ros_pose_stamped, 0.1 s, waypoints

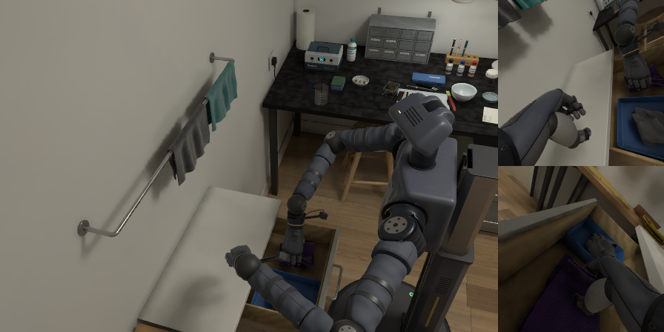R 396 68 27, 0 0 -100, -15 99 0, 24, tips 15 27 124, 21 66 125, 4 67 125, -13 67 121, -28 69 109. L 506 312 257, 6 -7 -100, -58 81 -9, 26, tips 15 -27 124, 21 -67 125, 4 -67 125, -13 -68 122, -28 -70 110. Base. Camera 159 1063 1458, 28 -68 -68, -94 -33 -6
right_pose: {position: {x: 0.3963, y: 0.0684, z: 0.0270}, orientation: {x: 0.077, y: -0.997, z: 0.000, w: 0.002}}
right_gripper: {position: 0.0242}
right_thumb: {thumb_x: 0.0147, thumb_y: 0.0274, thumb_z: 0.1241}
right_index: {index_x: 0.0211, index_y: 0.0664, index_z: 0.1252}
right_middle: {middle_x: 0.0037, middle_y: 0.0667, middle_z: 0.1254}
right_ring: {ring_x: -0.0127, ring_y: 0.0665, ring_z: 0.1215}
right_little: {little_x: -0.0276, little_y: 0.0686, little_z: 0.1094}
left_pose: {position: {x: 0.5059, y: 0.3117, z: 0.2568}, orientation: {x: -0.307, y: 0.951, z: -0.044, w: 0.015}}
left_gripper: {position: 0.0257}
left_thumb: {thumb_x: 0.0149, thumb_y: -0.0266, thumb_z: 0.1245}
left_index: {index_x: 0.0206, index_y: -0.0674, index_z: 0.1251}
left_middle: {middle_x: 0.0041, middle_y: -0.0671, middle_z: 0.1250}
left_ring: {ring_x: -0.0126, ring_y: -0.0680, ring_z: 0.1219}
left_little: {little_x: -0.0277, little_y: -0.0698, little_z: 0.1096}
base: {forward: 0.0000, left: 0.0000, turn_left: 0.000}

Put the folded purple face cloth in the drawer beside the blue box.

right_pose: {position: {x: 0.3962, y: 0.0705, z: 0.0280}, orientation: {x: 0.074, y: -0.997, z: -0.018, w: 0.002}}
right_gripper: {position: 0.0338}
right_thumb: {thumb_x: 0.0157, thumb_y: 0.0214, thumb_z: 0.1241}
right_index: {index_x: 0.0211, index_y: 0.0704, index_z: 0.1252}
right_middle: {middle_x: 0.0037, middle_y: 0.0707, middle_z: 0.1254}
right_ring: {ring_x: -0.0127, ring_y: 0.0715, ring_z: 0.1215}
right_little: {little_x: -0.0276, little_y: 0.0733, little_z: 0.1094}
left_pose: {position: {x: 0.5053, y: 0.3121, z: 0.2565}, orientation: {x: -0.307, y: 0.951, z: -0.044, w: 0.015}}
left_gripper: {position: 0.0258}
left_thumb: {thumb_x: 0.0151, thumb_y: -0.0267, thumb_z: 0.1240}
left_index: {index_x: 0.0208, index_y: -0.0674, index_z: 0.1248}
left_middle: {middle_x: 0.0041, middle_y: -0.0669, middle_z: 0.1250}
left_ring: {ring_x: -0.0126, ring_y: -0.0679, ring_z: 0.1219}
left_little: {little_x: -0.0276, little_y: -0.0697, little_z: 0.1096}
